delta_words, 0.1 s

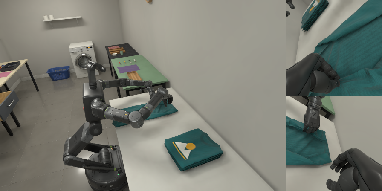R 145 827 1259, 13 99 4, 30 -8 95, 26, tips 15 26 124, 21 67 125, 4 68 125, -13 68 122, -28 70 109. L 43 980 1516, 10 99 12, -39 -7 92, 0, tips 14 -38 125, 19 -49 125, 4 -48 126, -12 -47 122, -28 -49 109. Base. Camera 1817, -4 50 87, 100 7 0

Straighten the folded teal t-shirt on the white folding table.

R right 0 open 1t500500500i500500500m500500500r500500500l500501499 L right 2 down 3 near 7 tipaway 2 tipleft 1t503478492i500512496m501506497r500500500l500500500
